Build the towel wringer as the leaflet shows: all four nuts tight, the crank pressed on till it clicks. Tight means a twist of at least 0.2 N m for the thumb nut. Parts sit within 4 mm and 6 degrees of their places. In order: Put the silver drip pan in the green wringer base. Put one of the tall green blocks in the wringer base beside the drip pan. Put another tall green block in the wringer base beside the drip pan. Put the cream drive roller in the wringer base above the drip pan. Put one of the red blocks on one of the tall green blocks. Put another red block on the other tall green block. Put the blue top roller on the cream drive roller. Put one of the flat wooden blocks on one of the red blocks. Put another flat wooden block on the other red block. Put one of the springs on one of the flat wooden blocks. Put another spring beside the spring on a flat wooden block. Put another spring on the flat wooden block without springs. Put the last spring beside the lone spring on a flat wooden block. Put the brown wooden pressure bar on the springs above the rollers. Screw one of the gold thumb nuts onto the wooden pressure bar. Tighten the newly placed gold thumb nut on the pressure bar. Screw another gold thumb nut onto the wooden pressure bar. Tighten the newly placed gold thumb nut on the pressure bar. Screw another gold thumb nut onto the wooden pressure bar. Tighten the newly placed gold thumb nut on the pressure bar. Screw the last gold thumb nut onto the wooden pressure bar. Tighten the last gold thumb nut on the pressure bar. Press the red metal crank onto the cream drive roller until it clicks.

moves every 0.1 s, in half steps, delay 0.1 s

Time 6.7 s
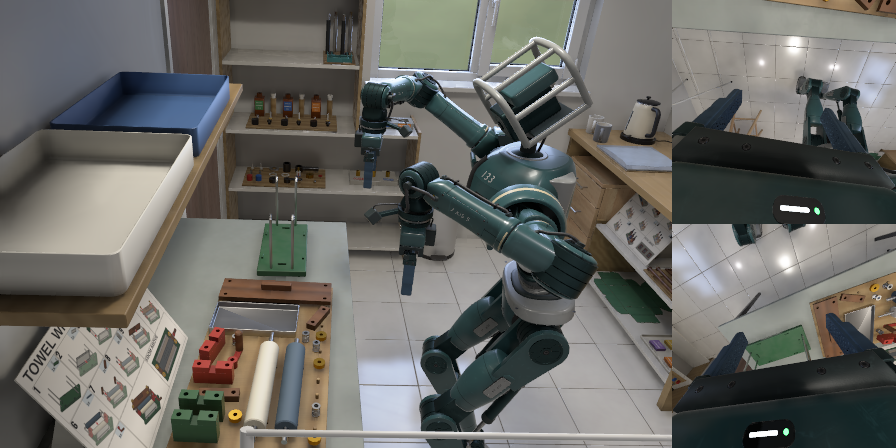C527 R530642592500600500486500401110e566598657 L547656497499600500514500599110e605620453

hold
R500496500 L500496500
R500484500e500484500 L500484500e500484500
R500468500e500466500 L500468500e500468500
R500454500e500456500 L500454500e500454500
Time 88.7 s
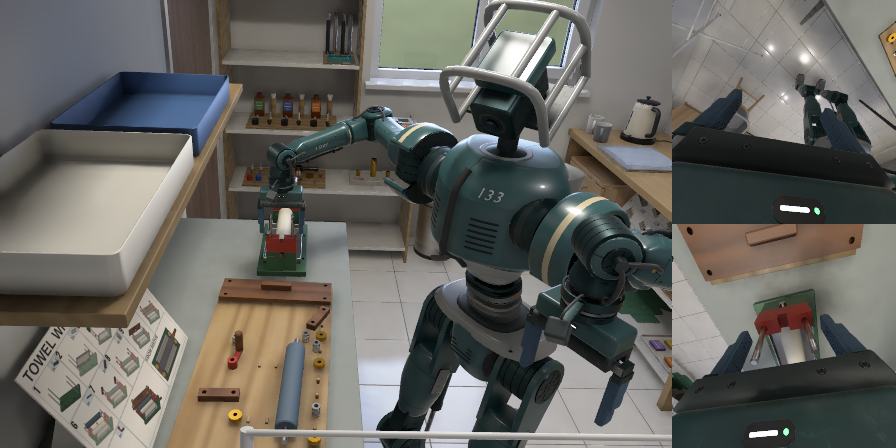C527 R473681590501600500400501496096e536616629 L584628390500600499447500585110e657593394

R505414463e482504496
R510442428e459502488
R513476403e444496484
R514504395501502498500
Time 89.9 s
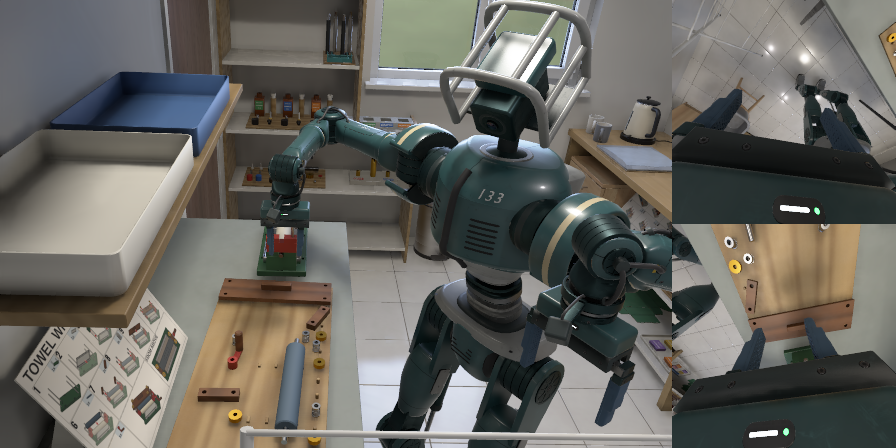C527 R480673538500600501400500498056e501614610 L584628390500600499447500585110e657593394

R513534396e429502407
R513534396e440510403
R513534396497502501500e448510400
R515534397e458514394
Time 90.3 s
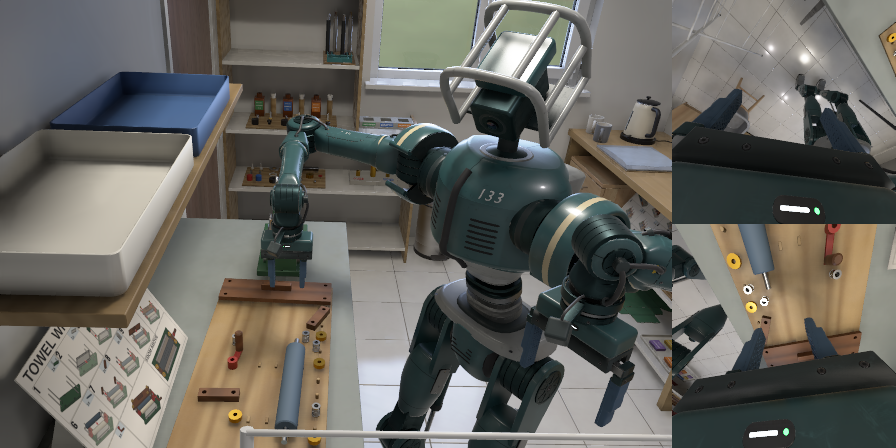C527 R483680516501600501400501499056e485614590 L584629390500600499447500585110e657593394

R513534396
R513534396
R513534396500502500500
R514534399
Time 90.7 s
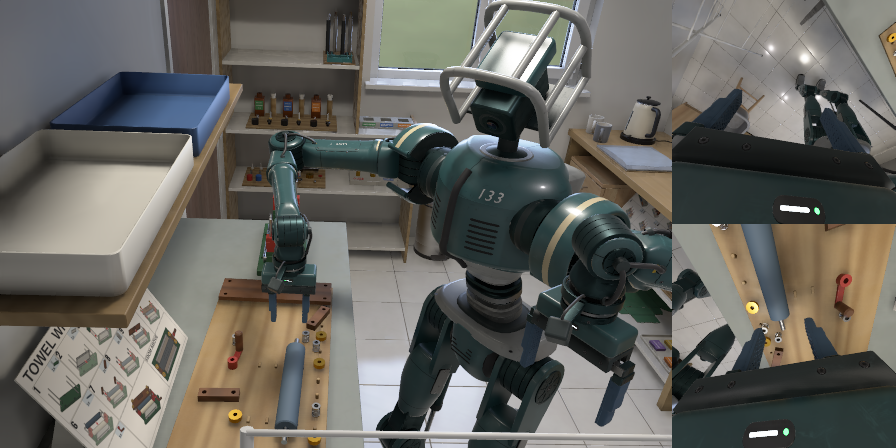C527 R486688494500600501400500500056e478618567 L584629390500600499447500585110e657593394

R511530411
R510524428
R505512459
hold
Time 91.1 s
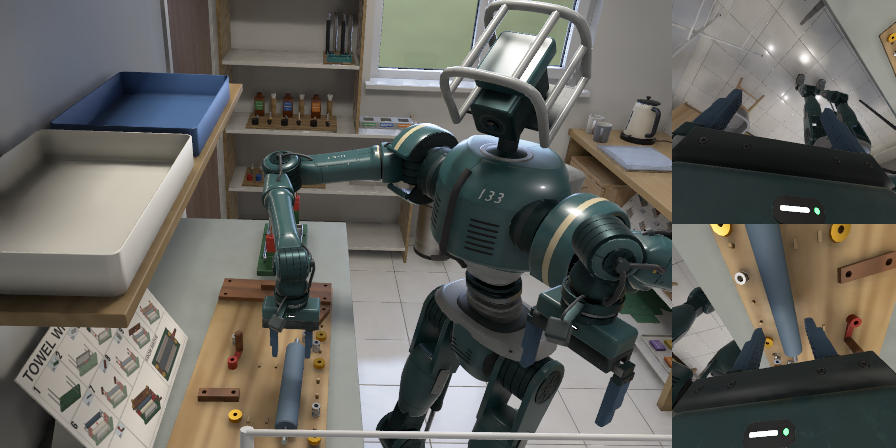C527 R489694475501600501400501501056e477623547 L584629390500600499447500585110e657593394

hold
hold
R497534501
R496566500
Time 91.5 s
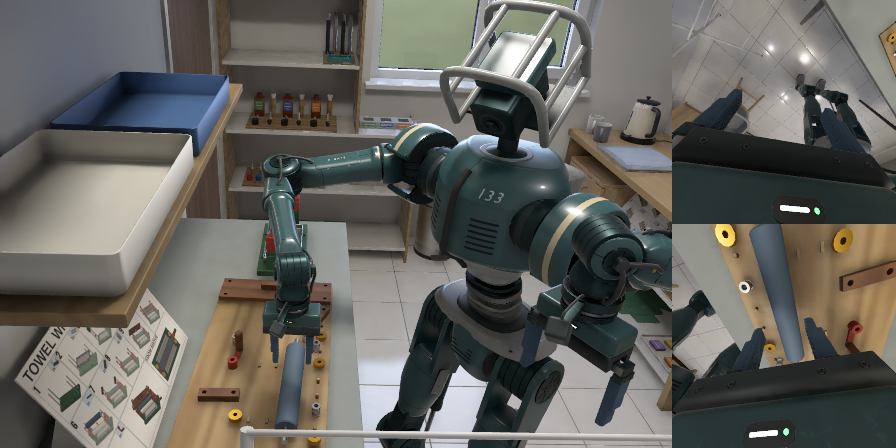C527 R489695473500600501400500501056e478623545 L584628390500600499447500585110e657593394

R497574501
R498560499
R502550501
R502538501e503510493
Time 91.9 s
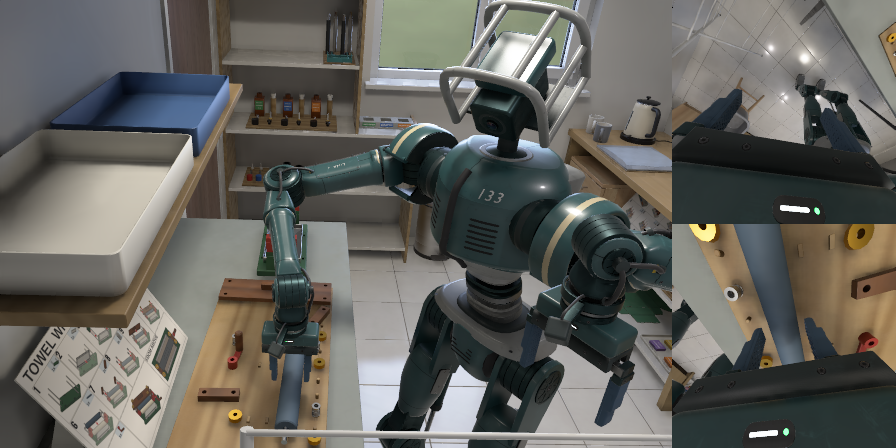C527 R489708473501600501400501501056e479630544 L584628390500600499447500585110e657593394

R498522499e502504496
hold
hold
R502498501500500500460
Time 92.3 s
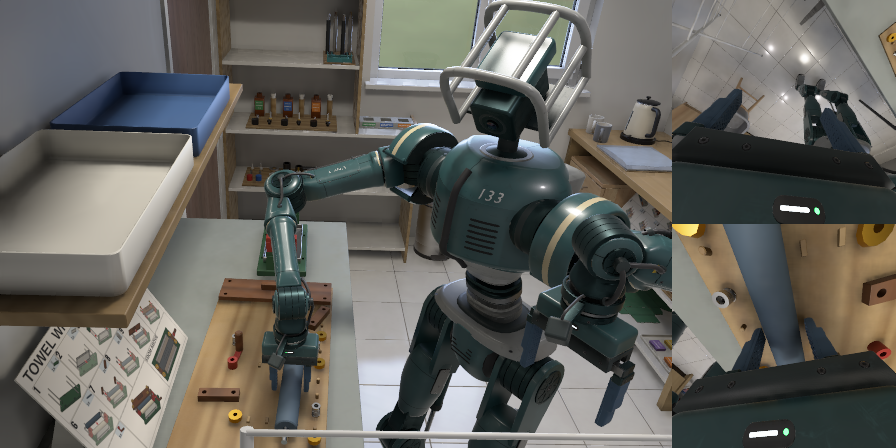C527 R489714473500600501400500501056e480632543 L584628390500600499447500585110e657593394

R500500500500500500460
R500500500500500500460
R501500498500500500460
R498500499499500502490
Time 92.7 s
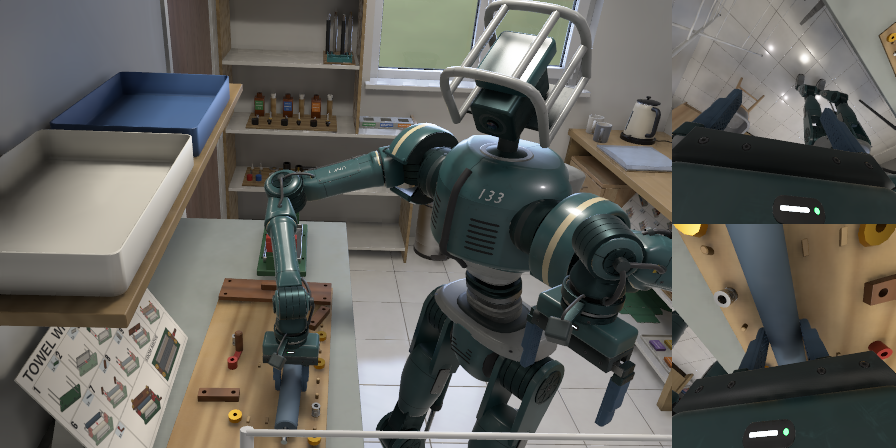C527 R489713473501600501400501501043e480632543 L585628390500600499447500585110e657593394

R498500499499500502490
R498500499500500500490
hold
hold
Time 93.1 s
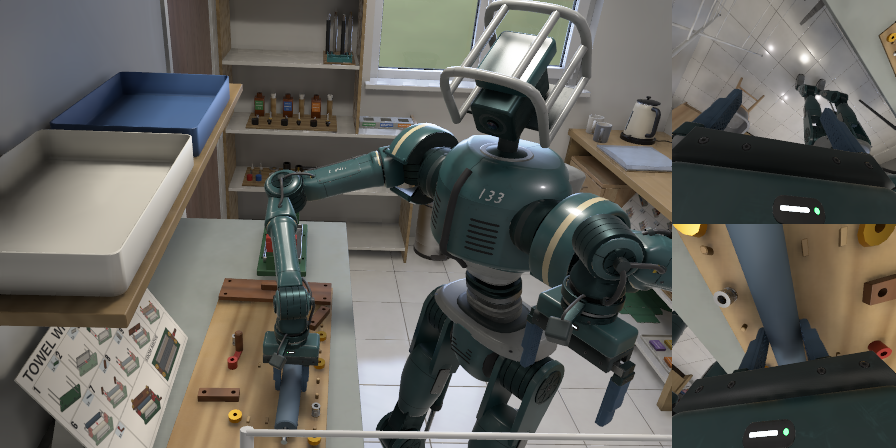C527 R489713473500600501400500501043e480632543 L585628390500600499447500585110e657593394

hold
hold
R498454505
R498410514
R495394537
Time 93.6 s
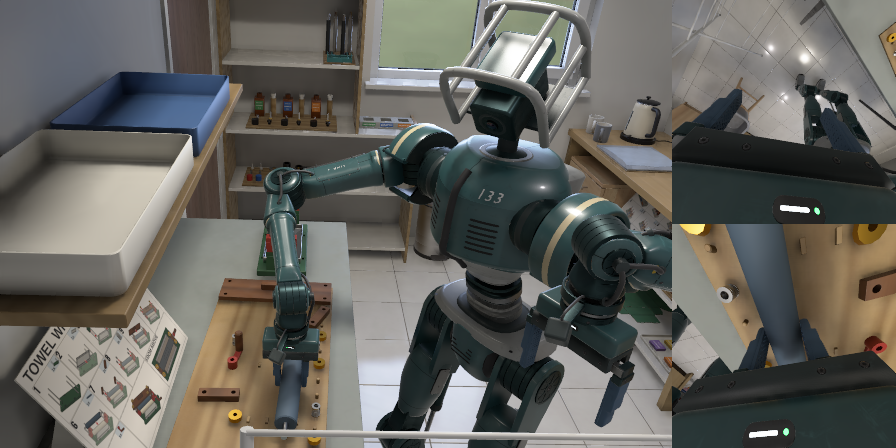C527 R489708474500600501400500501043e479631544 L584629390500600500447500585110e657593394

R493408565503498499500
R487422584504498500500
R485432594504498500500
R487442599504498500500
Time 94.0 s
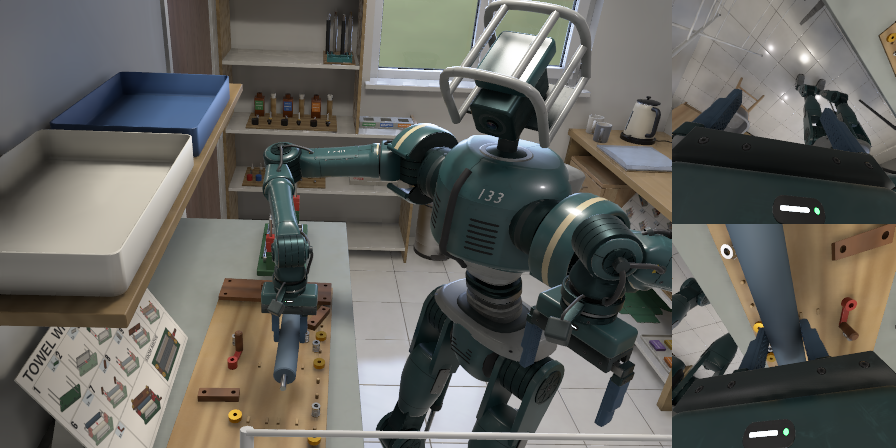C527 R487690488500600502400500500043e477620557 L584629390500600500447500585110e657593394

R487448604506498501500
R487452604506498501500e524470598
R487452604504498500500e536474597
R486454605504498500500e544484598
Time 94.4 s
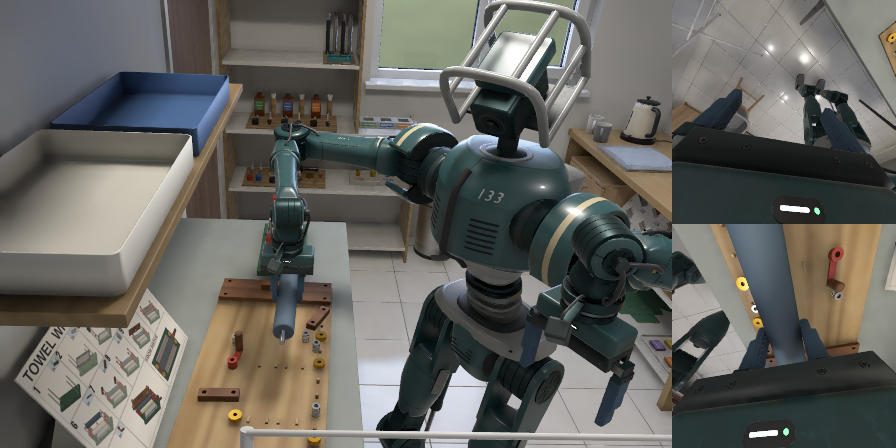C527 R484679509500600506400500498043e481614578 L584628390500600500447500585110e657593394

R485456607504498500500e553490598
R485458607506498501500e559492594
R485460607e567494586
R487462608504500500500
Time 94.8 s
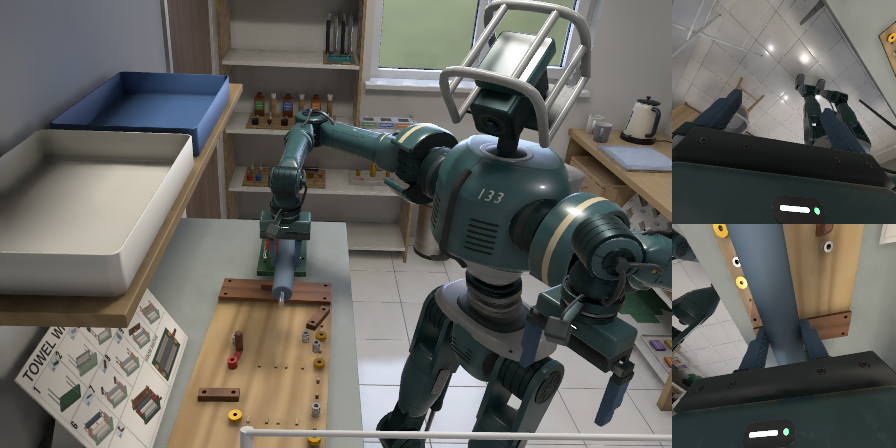C527 R481671532499600509400500497043e491612599 L584629390500600499447500585110e657593394

R487462608
R486464610502498501500
R488468611502498501500
R488472611
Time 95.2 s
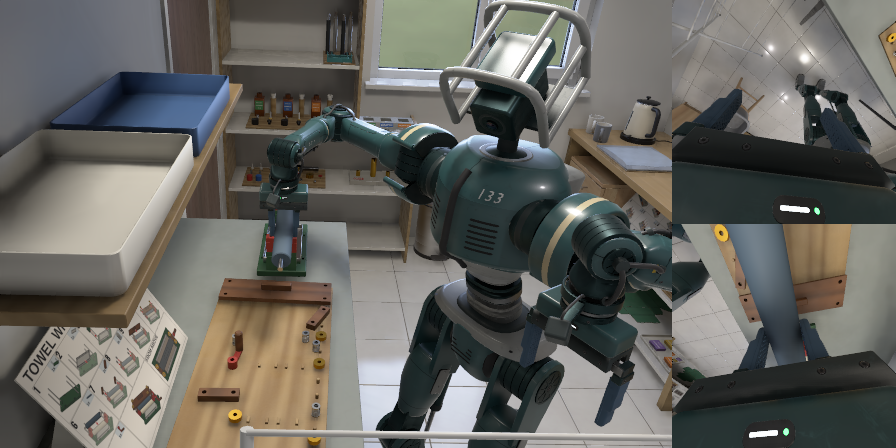C527 R478664555499600510400500496043e508613616 L584628390500600499447500585110e657593394

R488476611500500500500
R490480611498500499500
R492484612498500499500e578520530
R493486610496500500500e571518523
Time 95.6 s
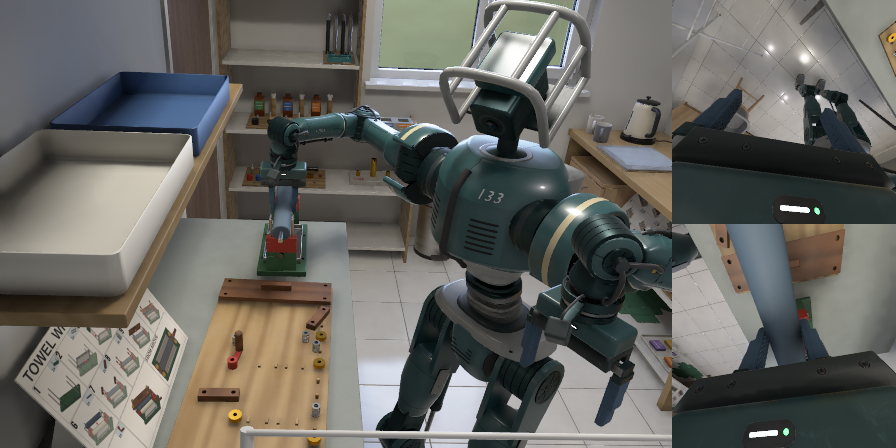C527 R475660578500600509400500495043e525616626 L584628390500600499447500585110e657593394

R491490610496502500500e563504517
R490494611496502500500e555484514
R490498611496500500500e546476510
R493506609496500500500e537492505
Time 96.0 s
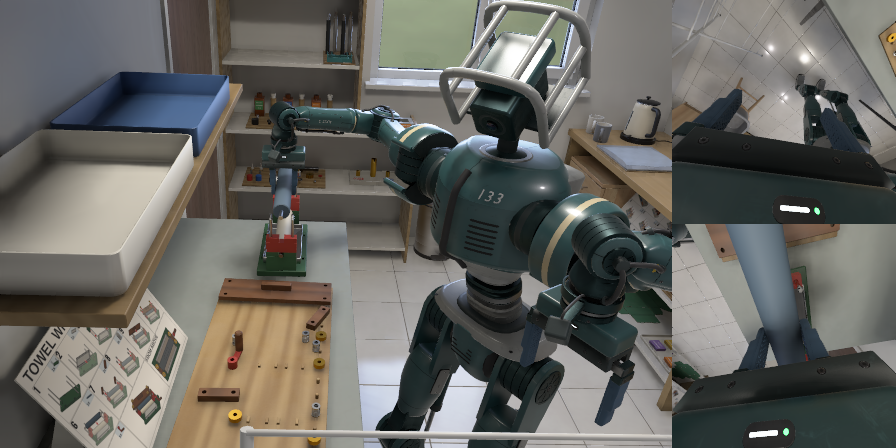C527 R473659601500600505400500496043e539617630 L584629390500600499447500585110e657593394

R493520604494502499500
R492548582
R495570557498500499500
R497574527e504508500
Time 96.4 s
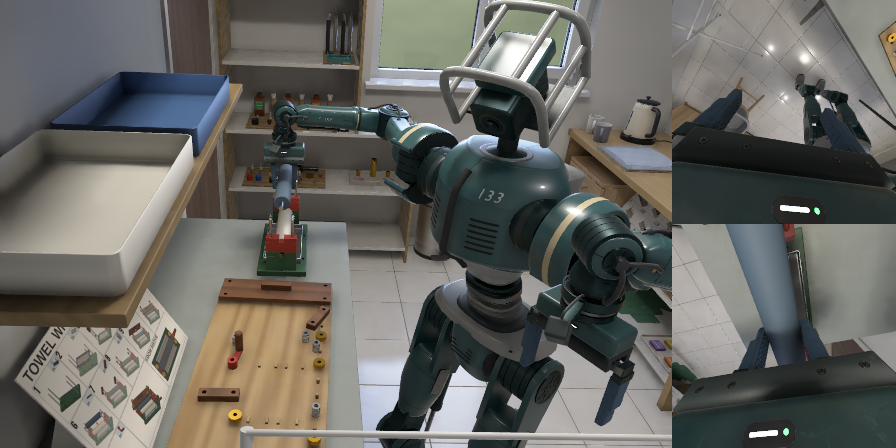C527 R472666621501600500400501496043e546616631 L584628390500600499447500585110e657593394

R500564509
R501536498
R501512498
hold
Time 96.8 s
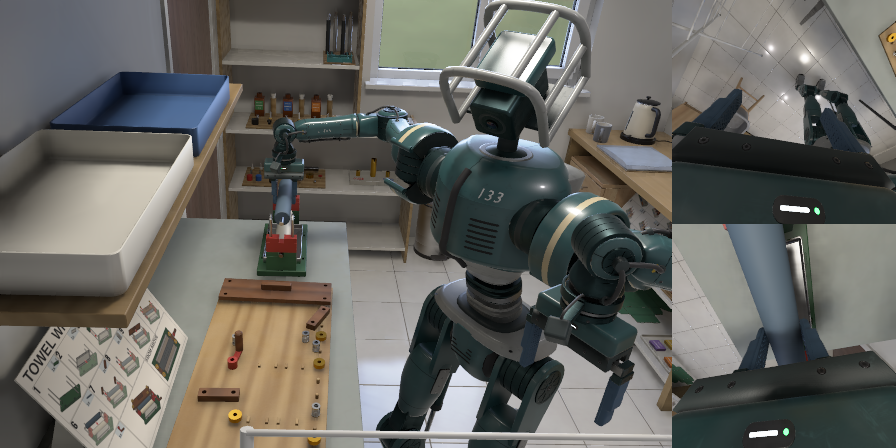C527 R472678623501600500400501496043e546617631 L584628390500600499447500585110e657593394

hold
R500516500
R498534499
R500538500
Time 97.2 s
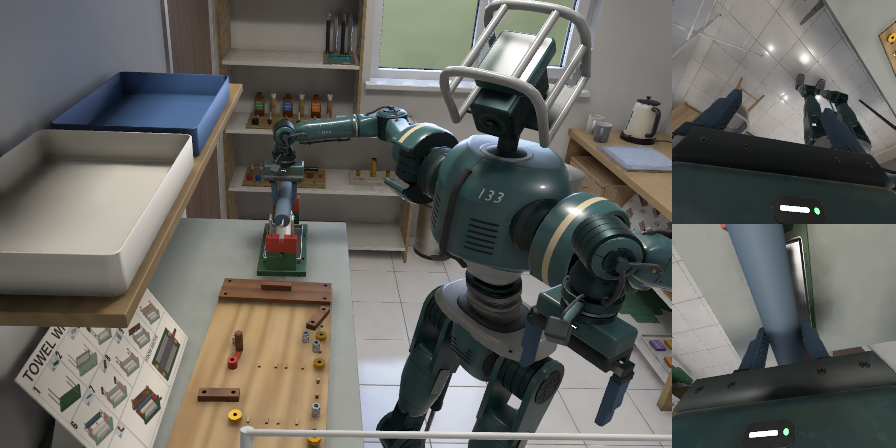C527 R472680623501600500400501496043e546617631 L584628390500600499447500585110e657593394

R500532500
R501528498e498508499
R501524498
R500520500
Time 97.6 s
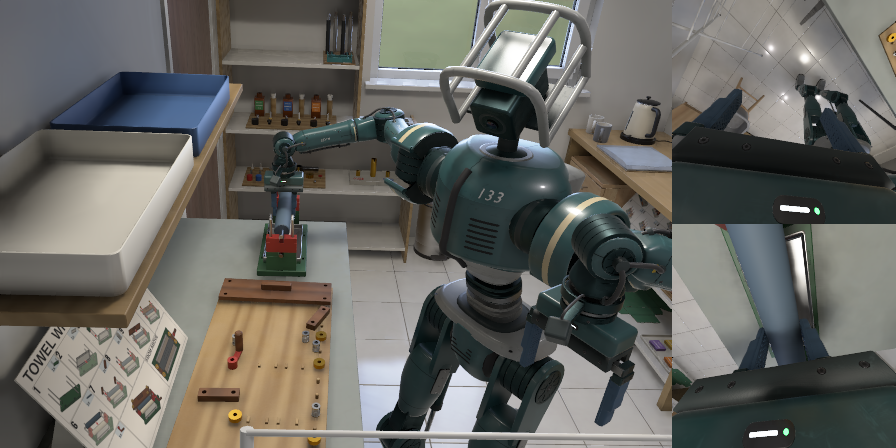C527 R472688623501600500400501496043e545617630 L584628390500600499447500585110e657593394

R500516500
hold
R501500498
hold
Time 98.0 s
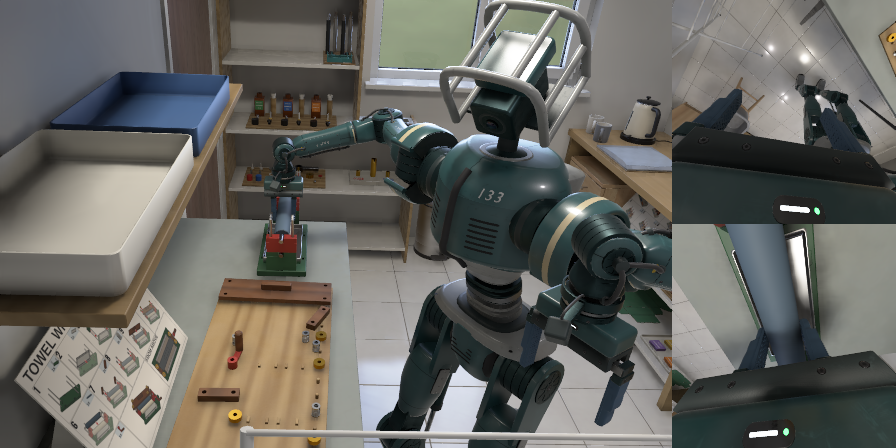C527 R472691623501600501400501496043e544618630 L584628390500600499447500585110e657593394

hold
R502500501500500500511
hold
hold
R500500500
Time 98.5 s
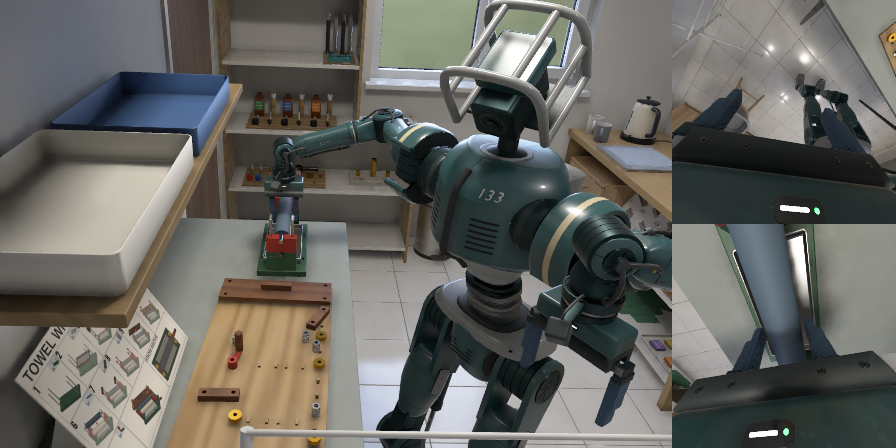C527 R472691623501600501400501496054e544618630 L584629390500600499447500585110e657593394

R499478497499500502500
R498436490498498504500
R504410476498492504536e521498503
R513408456495484507500e530506502
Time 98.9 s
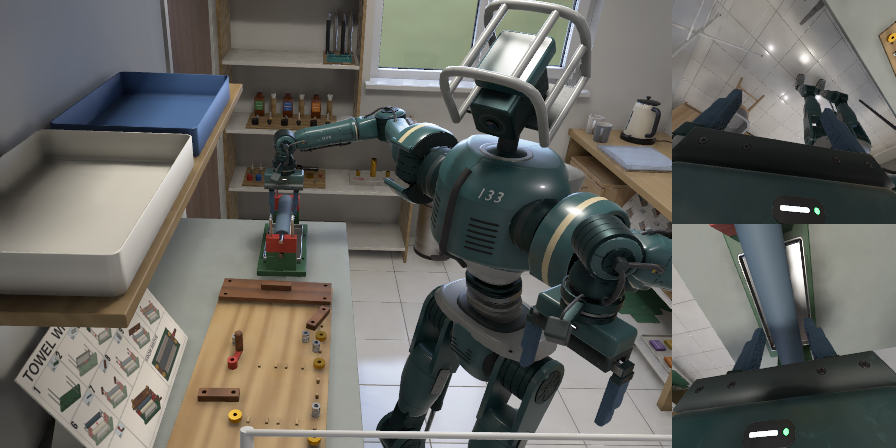C527 R471683622499600500400499495054e545617630 L584628390500600499447500585110e657593394

R523422438494476508500
R533438425494472508500
R539456412494468508500e532508501
R540472404494466508500e524512500
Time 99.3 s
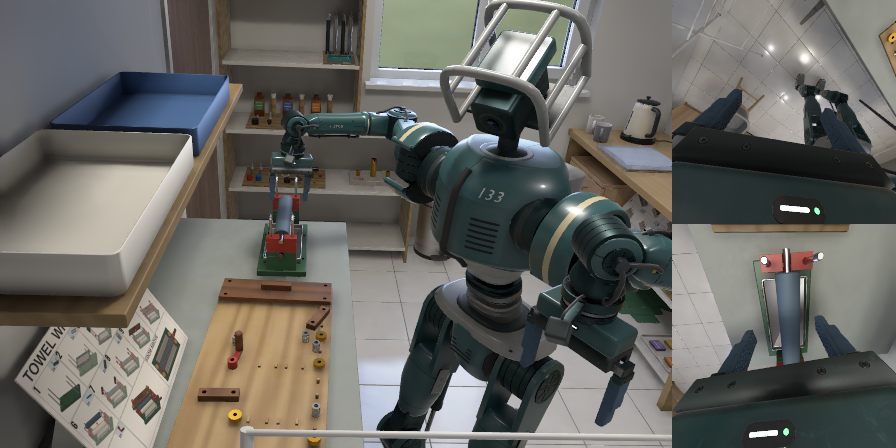C527 R477667608493600496403492477086e552617631 L584629390500600499447500585110e657593394

R539494401496464505500e511508500
R535516402496464500500e491502500
R531536405497466497500e476498500
R527550409500468496500e460498497
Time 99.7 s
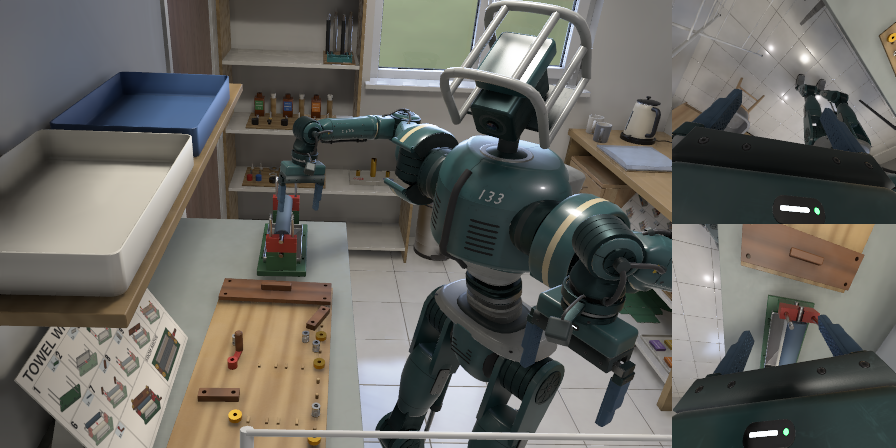C527 R485667587492599491412488454090e554619631 L584629390500600499447500585110e657593394

R524558412502468496500
R522564416502470495500
R523566418502470495500
R522564420504470495500e410494482
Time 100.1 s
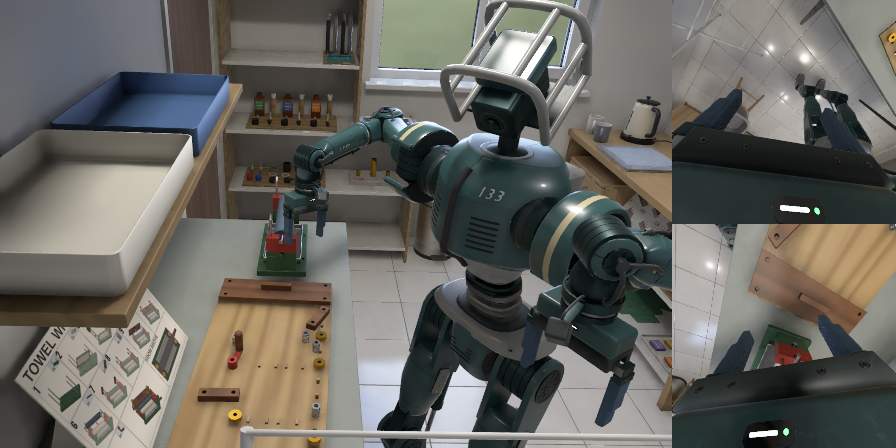C527 R490680569498600492425493435090e543617630 L584629390500600499447500585110e657593394

R525564419504472495500
R525564419504472495500
R527560420505472498500
R530560422506472501500
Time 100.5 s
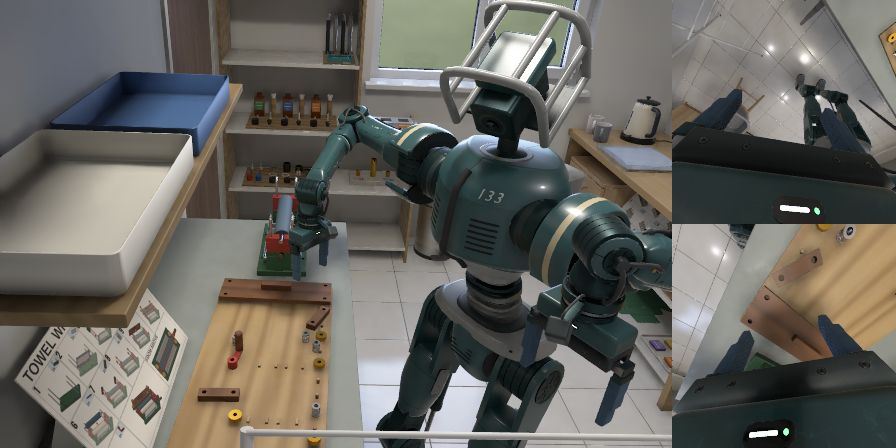C527 R495694552502600495440498420090e521616624 L584628390500600499447500585110e657593394

R533554425505474502500
R530546432505478504500
R521532452503484503500
R511514476
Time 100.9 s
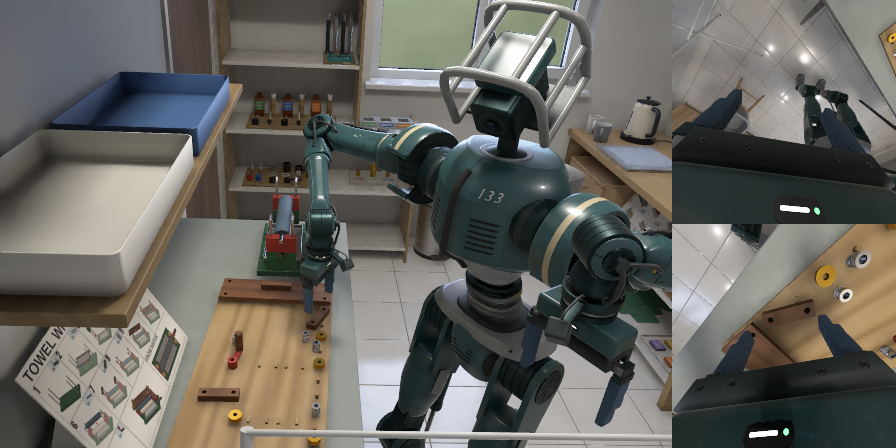C527 R502705537501600500455501410090e498618607 L584629390500600499447500585110e657593394

hold
hold
R499500502
R500510500
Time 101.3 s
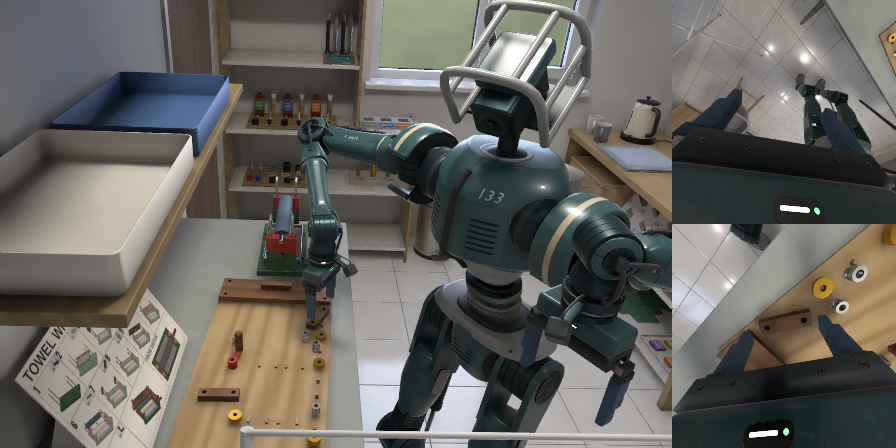C527 R503706536501600500457500410090e495619603 L584628390500600499447500585110e657593394

R500528500
R500542500e485508480
R500548500
R498536499
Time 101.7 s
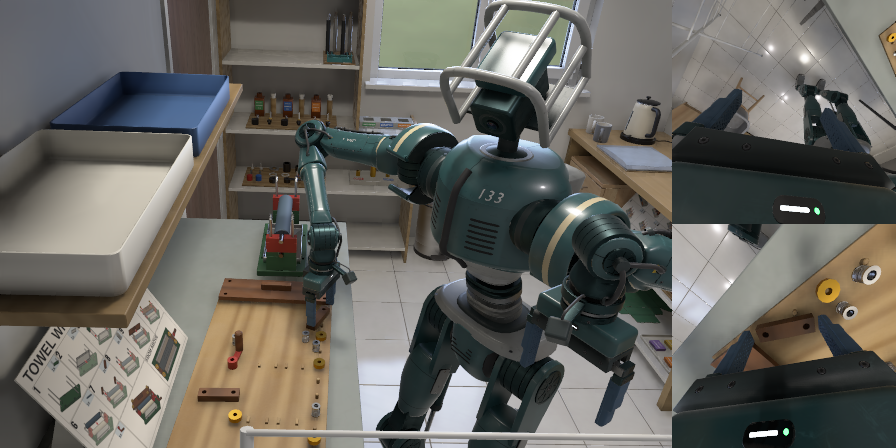C527 R503712536501600500457500410090e493620601 L584628390500600499447500585110e657593394

hold
hold
R500500500
R500500500500500500460
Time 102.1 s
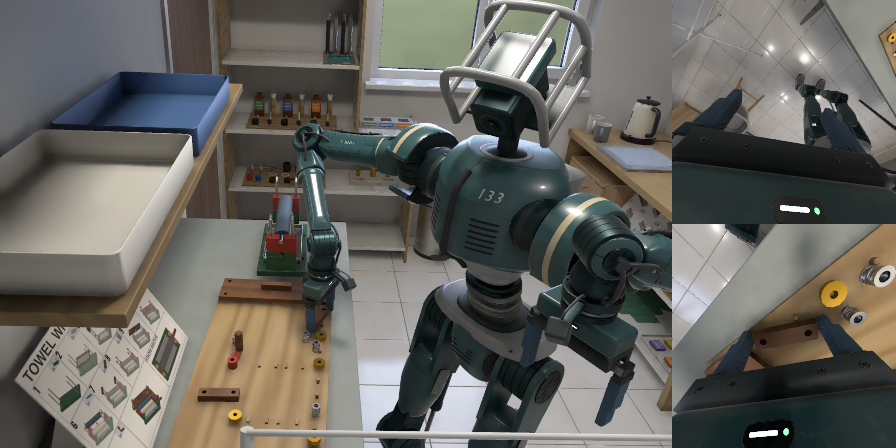C527 R503716536501600500457500410090e492622599 L584628390500600499447500585110e657593394

R500500500500500500460
R500500500500500500460
R500500500500500500490
R500500500500500500490
R500500500500500500490
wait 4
R497454503
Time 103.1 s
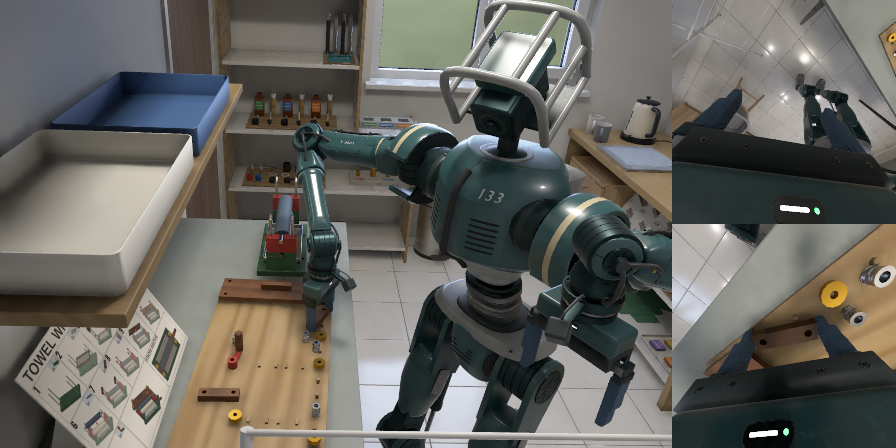C527 R503716536501600500457500410083e492622599 L584629390500600499447500585110e657593394

R494410508501502498500
R486396527501508494500
R478406545502514490500
R474416563500518489500
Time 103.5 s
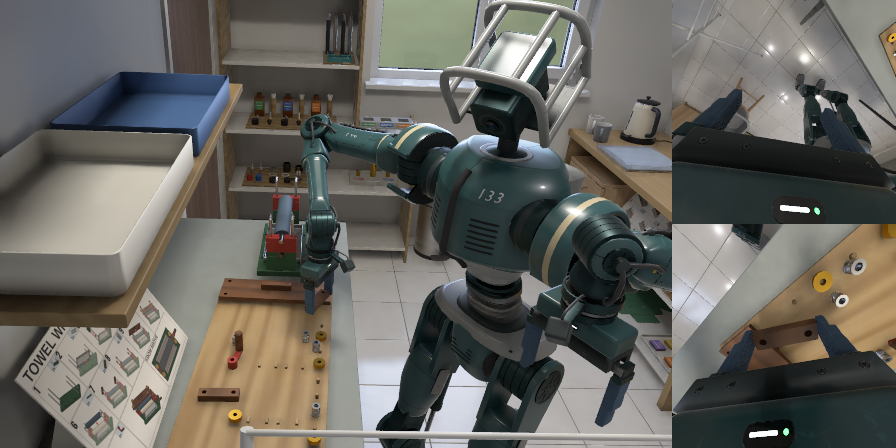C527 R501701538502600500455501411083e498617607 L584629390500600499447500585110e657593394

R475422572500522491500
R478426580500524496500
R482430584501524498500e602514552
R483432589500524500500e603522544
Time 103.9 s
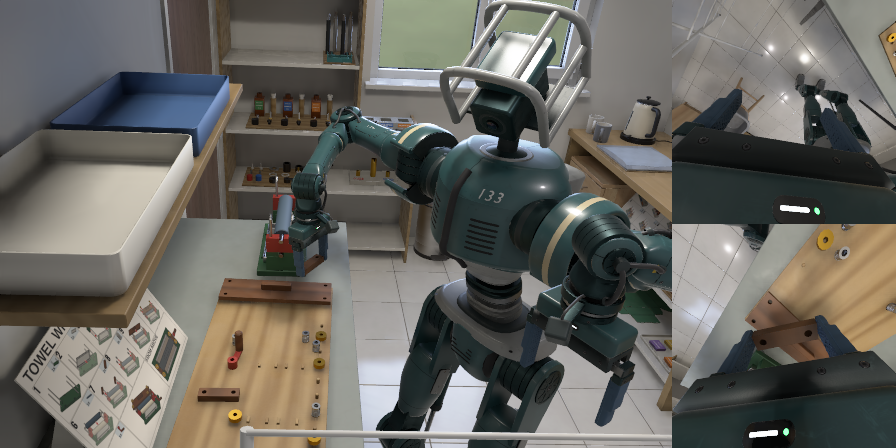C527 R495684552508600499442504419083e518615622 L584628390500600499447500585110e657593394

R484434589501526503500e594522531
R483438593501526503500e584518522
R482444595500526504500e575518514
R480450598500528504500e568504510
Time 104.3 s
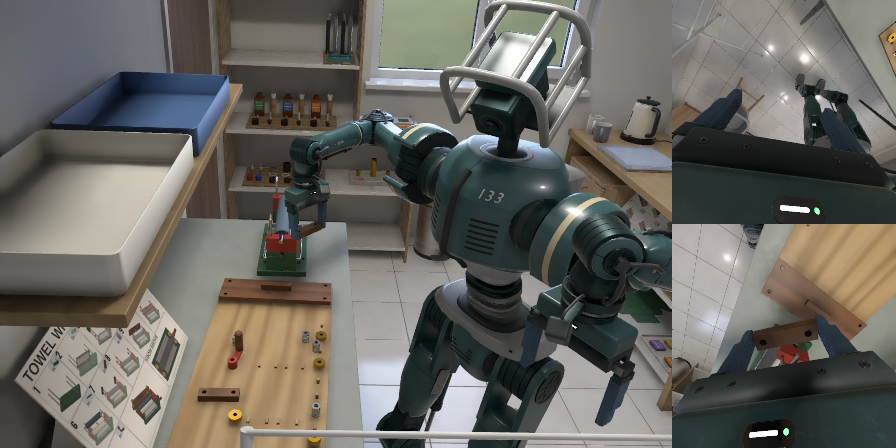C527 R492670571506600497428502431083e538620629 L584628390500600499447500585110e657593394

R480456600503528503500e554486506
R478468604503528503500e544470504
R474478607503526503500
R472486608502526501500
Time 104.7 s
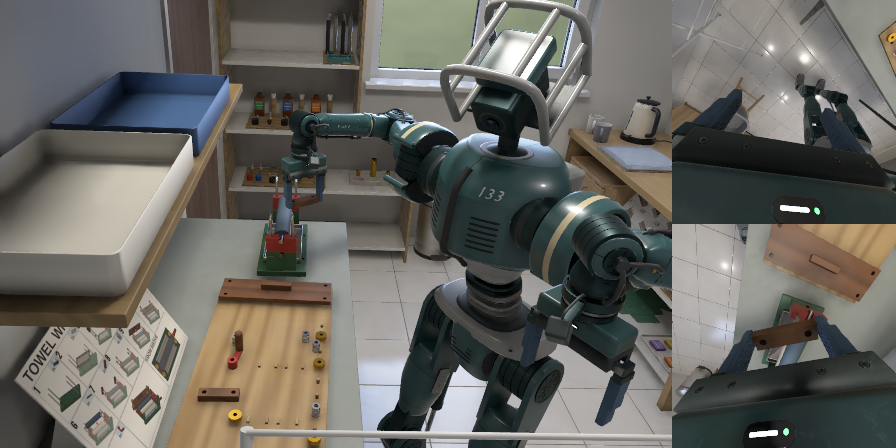C527 R487661592502600497415500447083e551618631 L584629390500600499447500585110e657593394

R469492609502528501500
R469498609504528502500e504498500
R469500609504526502500e496500500
R470504607504526502500e485498500
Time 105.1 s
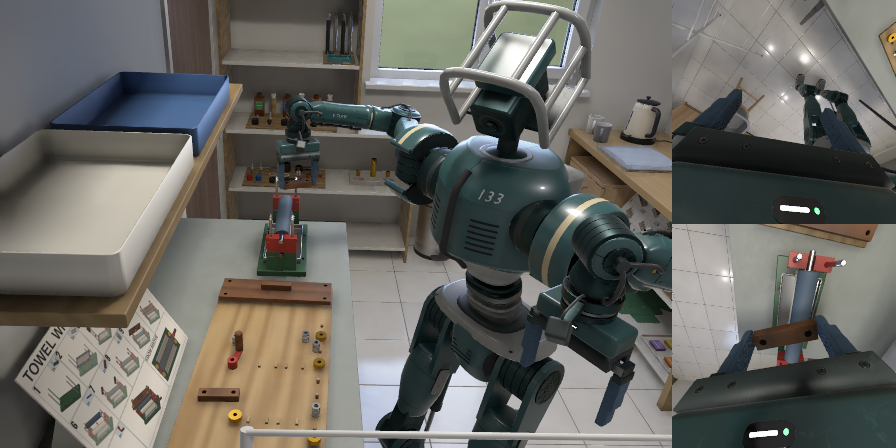C527 R481659615501600497407500464083e554616631 L584628390500600499447500585110e657593394

R470508607504526500500e474498499
R467510608504526500500e468494499
R469514604502526501500e460494497
R474518593502522501500e458498497
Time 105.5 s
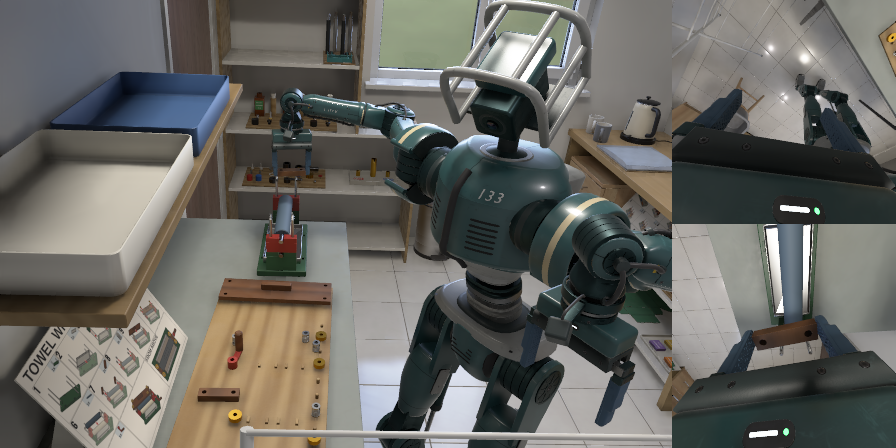C527 R475660638501600499401501483083e549615631 L584628390500600499447500585110e657594394

R477518575502518501500e460498496
R488512543503512499500e476502496
R494504515e490502498
R497500501502500501500
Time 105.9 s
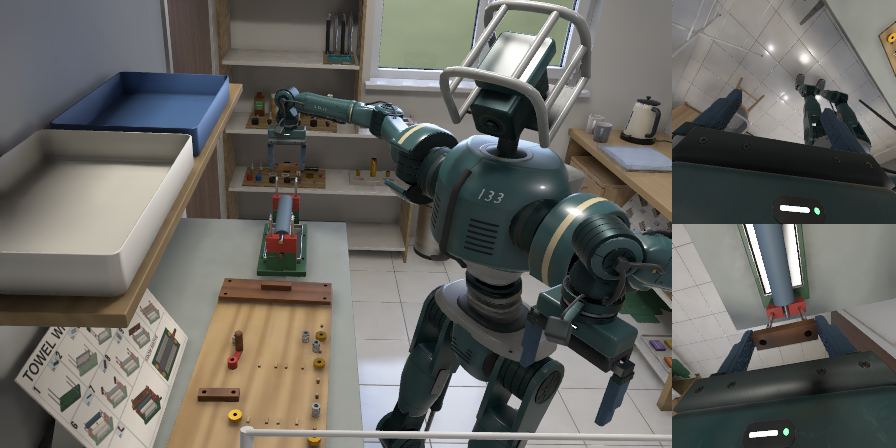C527 R471663654501600499400501496083e541615630 L584628390500600499447500585110e657593394

hold
R500502500
R498512499
R498522499
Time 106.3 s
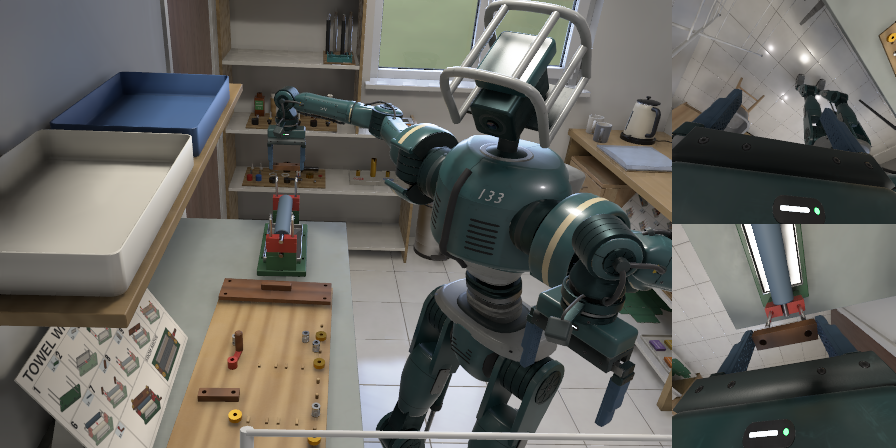C527 R471663654501600500400501496083e541615630 L584628390500600499447500585110e657593394

R498524499
R498522499
R500518500
R500516500
